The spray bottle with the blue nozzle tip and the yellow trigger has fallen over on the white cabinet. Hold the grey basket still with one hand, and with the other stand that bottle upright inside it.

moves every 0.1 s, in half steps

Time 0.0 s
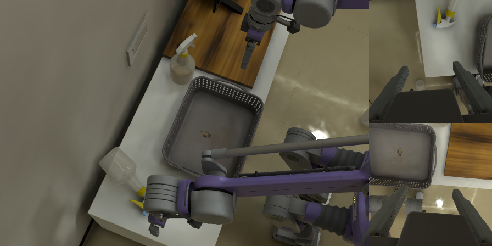C568 R558746402500600500536500593080e646642367 L501764293500600500536500593080e591652286

R500500500500500500476 L500500500500500500472
R498512501 L496510508502502503500
R498530504498500501500 L490526517506506508500
R498548507496500501500 L483544527509512516500
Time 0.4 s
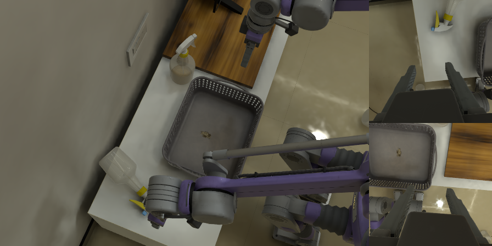C568 R558750403500600499536501593056e645642368 L499768296496600503539499592052e590653286

R497560510496500501500 L479558535511514519500
R497568512497500502500 L478566541513516521500
R495576514495500504500 L476572545515518524500
R495580514494500502500 L475572548517518523500
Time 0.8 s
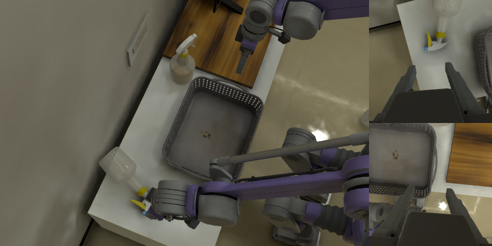C568 R557763405498600496536504593056e637646372 L495781304482598513549498587052e585657287

R495582514494500502500 L475572548517518523500
R494582512494500502500 L476568545516518525500
R494580512494500502500 L476564542516518525500
R494576509494500502500 L477556537514516522500
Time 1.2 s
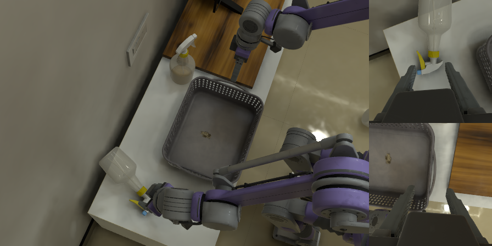C568 R556781408497600491536509593056e626653378 L490795314468591527561498579052e576666289

R498568507494500502500 L479548533513514521500
R497556502 L483536525513514518500
R497546500496500501500 L486526518511512515500
R498530497 L490516510506508508500
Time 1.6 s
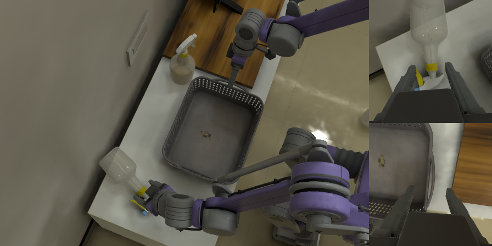C568 R555795408495599487536513592056e618660383 L486804320459582539569500572052e569675290

R500514500498500501500 L496506505502502503500
R500502500
hold
hold
R499512498 L495514506
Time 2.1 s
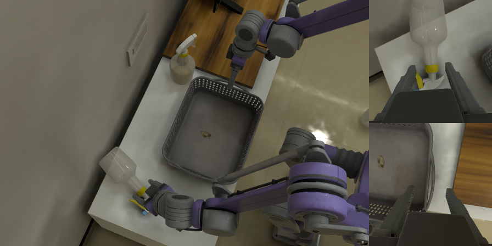C568 R555796408495599487536514592056e617661384 L485805320459582540570500572052e568676290

R499530496 L485534516
R496544495 L476548525
R496546495 L474552526
R498542494 L476550525
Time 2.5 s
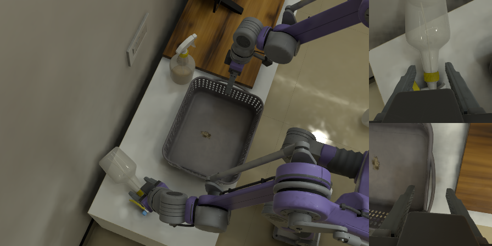C568 R555804407495599487536514592056e612666386 L481814324459582540570500572052e563685292

R498538494 L478544521
R498530497 L485530513
R499518498 L491518509
R500508497 L496508505
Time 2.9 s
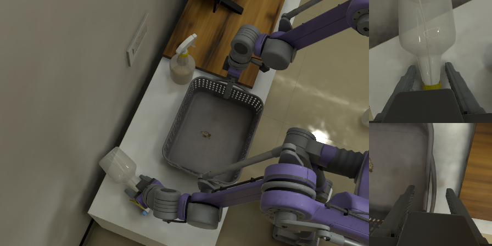C568 R554810407495599487536514592056e609671387 L478821328459582540569500572052e560692294

hold
hold
R500500500500500500460 L500500500500502500476
R500500500500500500460
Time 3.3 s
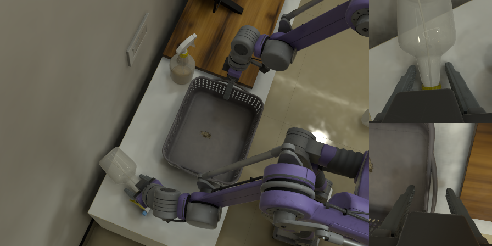C568 R554811406495599487536514592054e609671387 L477821328459582540570500572052e560692294

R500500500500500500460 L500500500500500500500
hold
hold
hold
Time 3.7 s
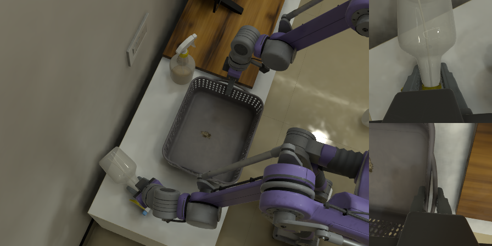C568 R554811406495599487536514592018e609671387 L477821328459582540570500572033e560692294

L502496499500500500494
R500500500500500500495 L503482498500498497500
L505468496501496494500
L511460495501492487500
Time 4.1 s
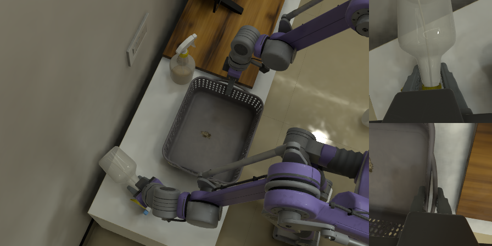C568 R554811406495599487536514592018e609671387 L478817328461583540568497573033e562689293

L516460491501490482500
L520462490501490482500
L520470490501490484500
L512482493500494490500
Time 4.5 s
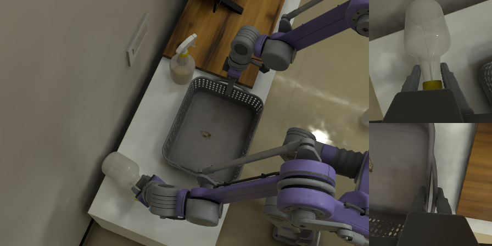C568 R554811406495599487536514592018e609671387 L483809326469587537562489578035e565681292

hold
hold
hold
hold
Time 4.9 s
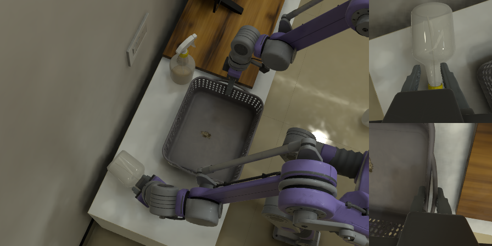C568 R554811406495599487536514592018e609671387 L483809325469587537562488578032e566680292

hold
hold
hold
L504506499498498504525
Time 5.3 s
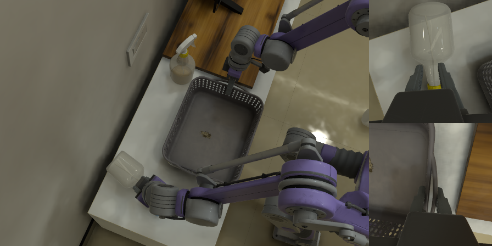C568 R554811406495599487536514592018e609671387 L483809325469587537562488578027e566680292

L509510499495496506500
L512518499493496510500
L512528499491496511500
L507540500491496509500
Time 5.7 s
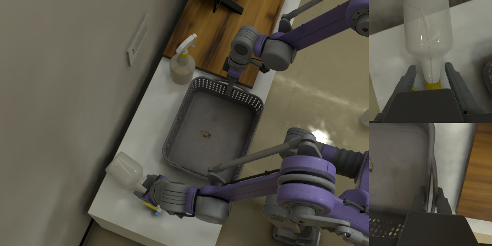C568 R554811406495599487536514592018e609671387 L485814325461587531560498580052e566681294

L503544500495496506500
L500538503
L498526504
L497512502
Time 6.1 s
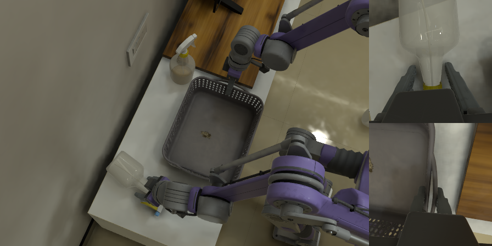C568 R554811406495599487536514592018e609671387 L485821326459586530559500581052e563687296

L498504501
hold
L500500500500500500476
hold
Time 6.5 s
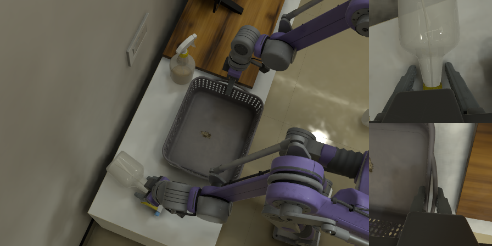C568 R554811406495599487536514592018e609671387 L485821326459586529559500581052e563688296

hold
hold
hold
hold
L500496500499500498494
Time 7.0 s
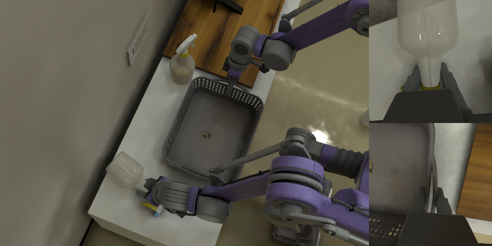C568 R554811406495599487536514592018e609671387 L485821326459586529559500581032e563688296

L502484499500500497500
L506468498502498496500
L511460495505492489500
L518460494504488482500
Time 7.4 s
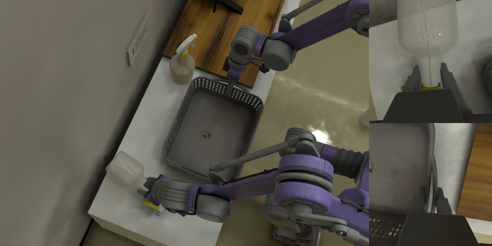C568 R554811406495599487536514592018e609671387 L486816325462588530556496583032e565683295

L521462492504488482500
L521468492505490484500
L514480495
hold
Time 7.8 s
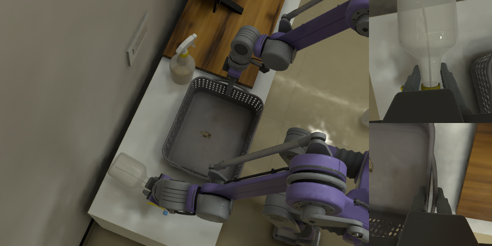C568 R554811406495599487536514592018e609671387 L490809324470591530550488586032e569677294

hold
hold
L510478497503494490500
L520452497504488482500
L531436502507486475500
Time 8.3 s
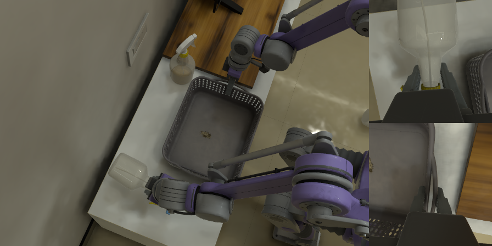C568 R554811406495599487536514592018e609671387 L492804323475592530545483588032e571673293

L539432509510484473500
L542434516510480470500
L545438524509480469500
L547444530509482469500
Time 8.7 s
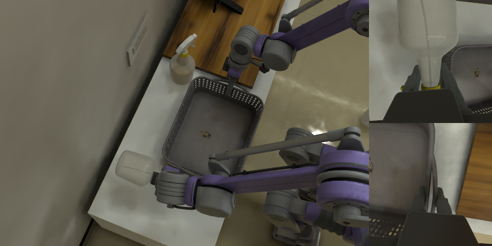C568 R554811406495599487536514592018e609671387 L500792326489593534530471591032e579664291

L546450533509482469500
L546456539509480469500
L546462543511480467500
L546466546511480467500
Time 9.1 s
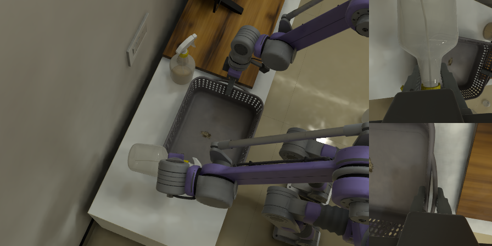C568 R554811406495599487536514592018e609671387 L511780335508591541505459591032e583660292

L546472546509480469500
L544476547509480469500
L543480548511482467500
L541484549511482467500
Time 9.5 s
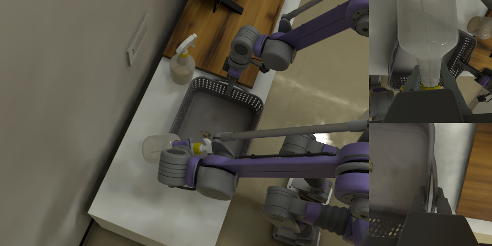C568 R554811406495599487536514592018e609671387 L521775345522584549481454587032e584659293

L540488548509480469500
L537492547510480470500
L536494546510480470500
L534498542509480469500
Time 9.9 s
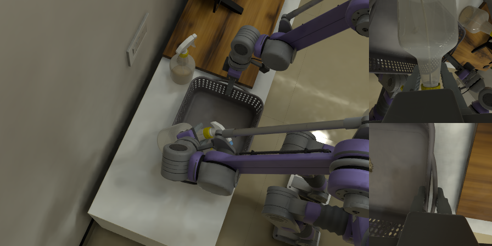C568 R554811406495599487536514592018e609671387 L528773354531575558461455580032e582661295

L531500542511482467500
L528504539511482467500
L526508536509480469500
L522510533509480469500
